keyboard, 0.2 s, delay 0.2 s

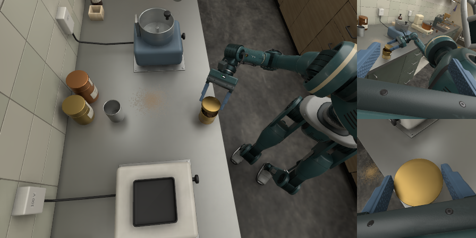R 167 669 360, -37 50 -78, -90 1 43, 76. L 612 344 -17, -60 7 80, 79 -8 60, 110. Camera 771, 5 92 39, 100 -5 0

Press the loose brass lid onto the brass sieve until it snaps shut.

R> a1 f2 s4 x10
